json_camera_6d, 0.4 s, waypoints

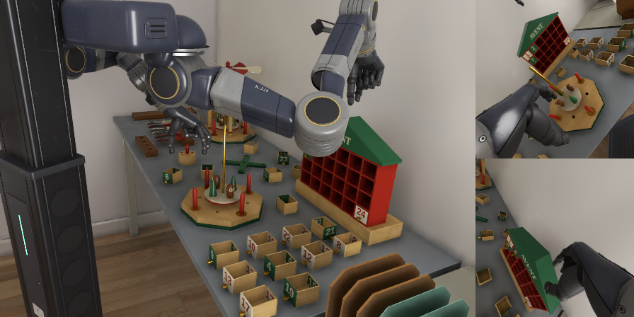R 302 -156 961, -4 93 37, 57 -28 77, 22, tips 15 21 124, 15 73 126, 7 43 74, -10 40 66, -21 39 59. L -145 -27 1079, -3 93 37, -99 2 -13, 78, tips 15 -2 125, 24 -94 126, 6 -96 125, -10 -40 66, -21 -39 59. Base. Camera 568, 4 -93 -37
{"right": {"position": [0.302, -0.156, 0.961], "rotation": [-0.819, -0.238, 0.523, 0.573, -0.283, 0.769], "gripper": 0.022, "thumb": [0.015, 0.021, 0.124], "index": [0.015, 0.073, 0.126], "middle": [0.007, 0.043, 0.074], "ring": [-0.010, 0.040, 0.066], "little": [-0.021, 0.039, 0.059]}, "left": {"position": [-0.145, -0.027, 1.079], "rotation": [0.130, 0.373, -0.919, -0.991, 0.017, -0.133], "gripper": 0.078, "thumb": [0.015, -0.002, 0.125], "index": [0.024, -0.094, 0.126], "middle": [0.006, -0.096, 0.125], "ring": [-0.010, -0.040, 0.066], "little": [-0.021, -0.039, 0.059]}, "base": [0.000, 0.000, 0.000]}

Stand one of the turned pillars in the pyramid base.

{"right": {"position": [0.302, -0.156, 0.961], "rotation": [-0.819, -0.238, 0.523, 0.573, -0.283, 0.769], "gripper": 0.022, "thumb": [0.015, 0.021, 0.124], "index": [0.016, 0.073, 0.125], "middle": [0.007, 0.043, 0.074], "ring": [-0.010, 0.040, 0.065], "little": [-0.021, 0.039, 0.059]}, "left": {"position": [-0.169, -0.111, 1.075], "rotation": [0.316, 0.363, -0.876, -0.948, 0.088, -0.306], "gripper": 0.044, "thumb": [0.015, -0.021, 0.125], "index": [0.024, -0.078, 0.126], "middle": [0.006, -0.077, 0.125], "ring": [-0.010, -0.040, 0.066], "little": [-0.022, -0.040, 0.059]}, "base": [0.000, 0.000, 0.000]}
